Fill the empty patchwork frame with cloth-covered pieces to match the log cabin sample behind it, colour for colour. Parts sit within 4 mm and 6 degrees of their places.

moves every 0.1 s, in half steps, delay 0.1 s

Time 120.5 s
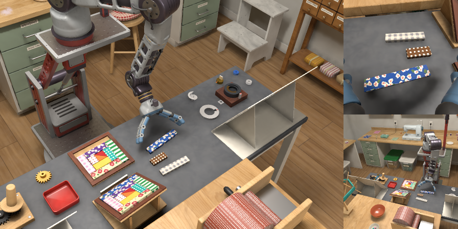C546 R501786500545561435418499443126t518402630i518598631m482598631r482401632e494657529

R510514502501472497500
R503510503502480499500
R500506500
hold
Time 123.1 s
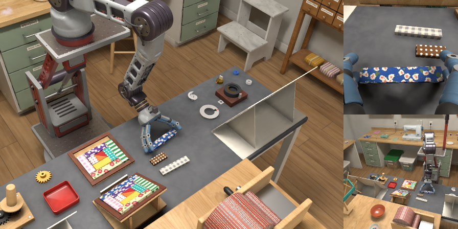C546 R502793501557560444430500428126t518419641i518576644m482586639r482414639e489666518

R422462486500504500500i500507497r500504503
R406472485500504500500
R399480483500504500500m500496503r500505503
R394488483m500495503r500505503
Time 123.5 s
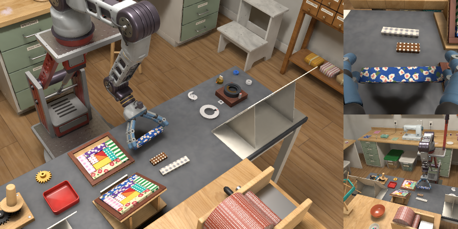C546 R485785498556560443428500430126t518416640i518584640m482587639r482413639e478661507

R394492483500502500500r500505503
R394494483500504500500m500494503r500505503
R394498483500504500500m500493503r500506503
R394502483500504500500
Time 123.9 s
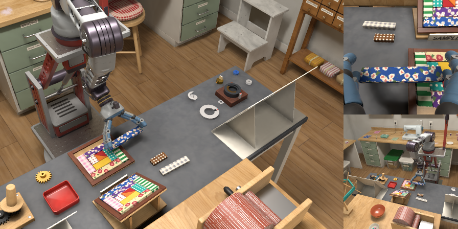C546 R462784494554560441427500432126t518416640i518584640m482586640r482414640e452664488

R394502483m500493503r500507503
R397506484500504500500
R404512485500504500500m500493503r500508504
R432518490502504499500
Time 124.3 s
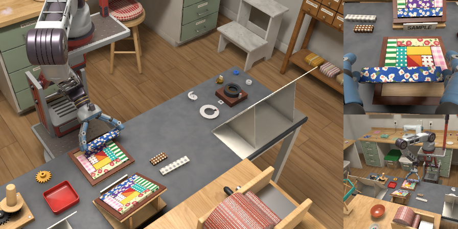C546 R440784491552560440425500434126t518416640i518584640m482586640r482414639e414667477

R458520494m500492504r500508504
R483514496r500509504
hold
Rm500491504
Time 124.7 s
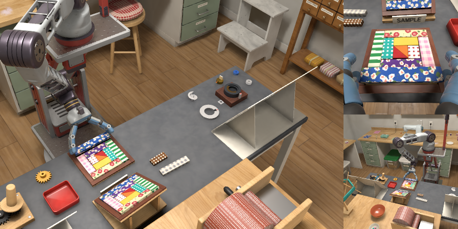C546 R432788489552560439424501435126t518416640i518584640m482586639r482414640e395670477

Rr500509504
Rm500490505
R500504504499502503500m500490505r500510505
R497510508
R499512507m500489505
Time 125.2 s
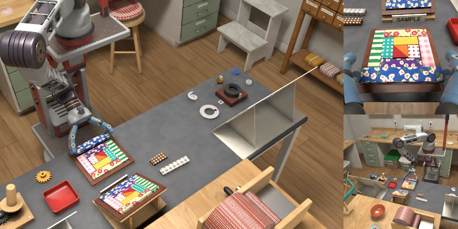C546 R432788490551561439423500436126t518416640i518584640m482586640r482414640e396670477

R500510500r500511505
R503508497
R503504497501500497500m500489505
R503504497503500497500
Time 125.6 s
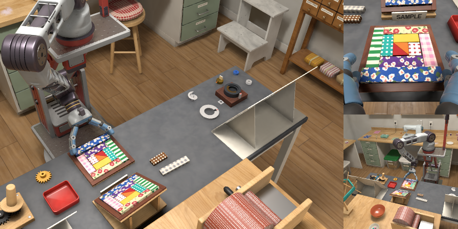C546 R433790490551560439423500436126t518416640i518584640m482586640r482414640e396673477

R501506497503500497500m500488506r500512505
R499504498r500512506
R497502499
R497502499499500503500m500487506r500512506
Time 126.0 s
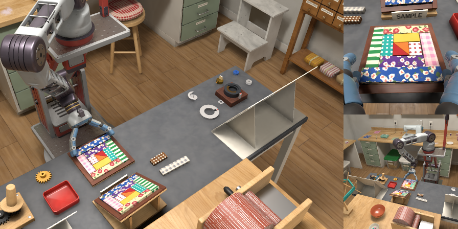C546 R433791490552560440423502436126t518416640i518584640m482585640r482414640e395674477

R498504501r500513506
R501508502497500503500m500487506
R500508500
R500506500r500514506
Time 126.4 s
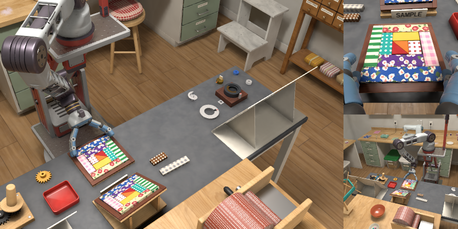C546 R432792490551561439423500436126t518416640i518584640m482585640r482414640e396675477

hold
Rm500486506
Rr500515506
Rt500498499i500503499m500488505r500512505
R500500500t500494496i500506496m500493502r500508502
R500498500t500491493i500509494m500498499r500503499
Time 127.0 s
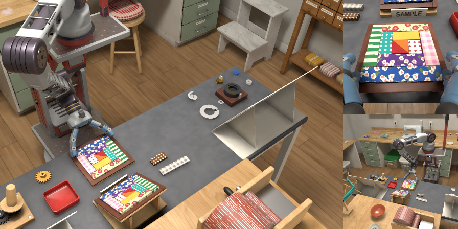C546 R432793490551560439423500436126t518415640i518585640m482585640r482414640e396676477

Rt500489491i500511492m500505496r500497497
R500496500t500489491i500513492m500511494r500490495
Ri500510494m500514492r500487493
R502494499m500512493r500488493
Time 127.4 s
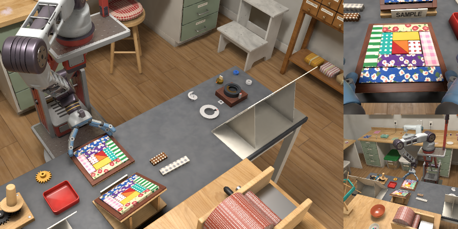C546 R432792490551560439423499436126t518401629i518600631m482593635r482407635e396675477

R505482496r500493495
R510466487503500501500t500499499
R523450472510500507500
R534436459515500513500
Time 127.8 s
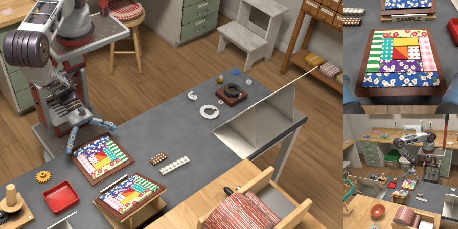C546 R434787488550562440423500436126t518399627i518603629m482603629r482398629e398670477

R539428454521500517500
R534426459523500518500
R520430480521500517500
R500444504517500514500
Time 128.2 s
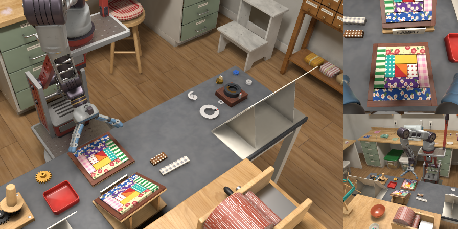C546 R441772479542575450424499436126t518399627i518603629m482603629r482398629e416638485

R486474517510500509500
R484502518
R490510513
hold
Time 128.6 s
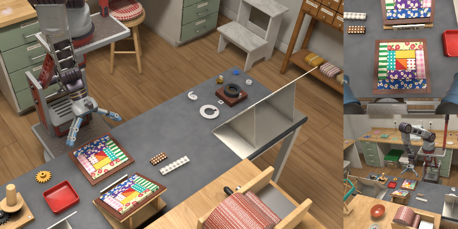C546 R438768483538581454423500436126t518399627i518603629m482603629r482398629e417625492

hold
hold
hold
hold
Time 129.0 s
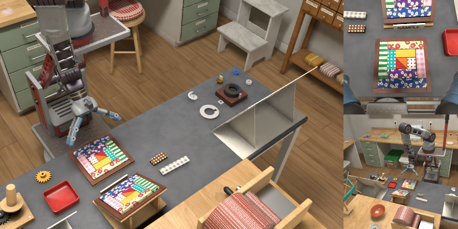C546 R438769483538581454423500436126t518399627i518603629m482603629r482398629e417626491

hold
hold
hold
hold
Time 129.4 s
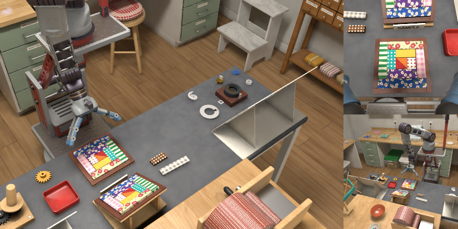C546 R438769483538581454423500436126t518399627i518603629m482603629r482398629e417626491

done
